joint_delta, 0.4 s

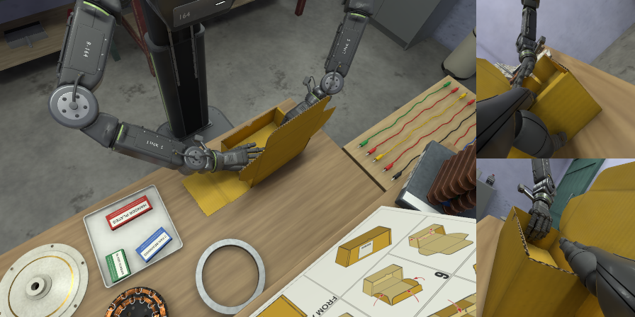R joints 55 48 -94 90 -21 19 87, 470 -77 20, 2 49 -87, 45 77 45, 24, tips 43 88 62, 23 120 82, 3 129 86, -15 121 82, -33 103 71. L joints 88 40 -134 92 -9 25 69, 450 113 23, 1 -20 -98, -1 98 -20, 4, tips 13 -33 102, 18 -49 104, 4 -49 104, -10 -50 101, -23 -53 91. Torso joints 753. Base. Camera 762 -368 778, -36 32 -88, 57 82 6

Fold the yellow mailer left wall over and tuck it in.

R494495506490504507498499t500500500i500500500m500500500l500501500 L473490512476503504490496t502485494i499509497m500503499r500502501l501500500 T499 B500500500
